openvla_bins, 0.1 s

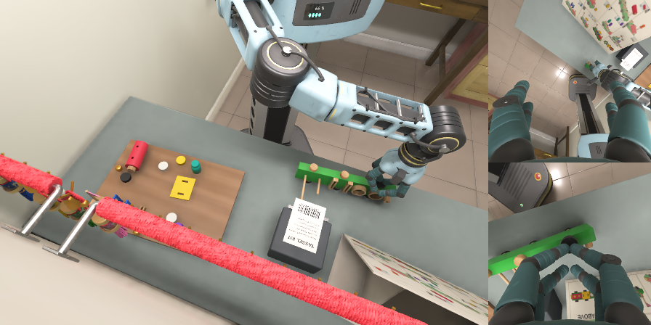R 342 56 665, -3 52 86, 82 51 -28, 0, tips 19 -8 130, 19 8 130, -19 9 131, -19 -9 130. L 518 -137 331, -3 51 86, -97 19 -14, 112, tips 19 66 131, 19 -66 131, -19 -66 131, -19 66 131. Base. Camera 1463, 3 -51 -86

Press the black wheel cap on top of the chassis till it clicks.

128 129 130 128 128 128 9 128 128 128 128 128 128 128 128 128 128 128 128 128 128 128 128 128 128 255 128 128 128 128 128 128 128 128 128 128 128 128 128 128 128
